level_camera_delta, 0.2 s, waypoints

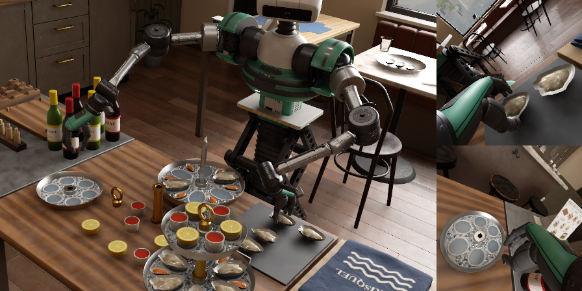R -389 924 1656, 1 100 1, -92 1 -39, 16, tips 15 31 124, 24 62 125, 7 62 125, -10 40 66, -21 39 60. L 306 1027 1500, 1 100 1, -62 1 -79, 59, tips 15 -10 124, 24 -84 125, 7 -84 125, -9 -40 66, -22 -39 59. Base. Camera 1061, 4 46 88, 100 -9 0

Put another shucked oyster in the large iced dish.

R500500500500500500499t500500500i501500500m500500500r500500500l500500500 L500500500499501500491t500495500i500505500m500505500r500500499l500499498 B500500500
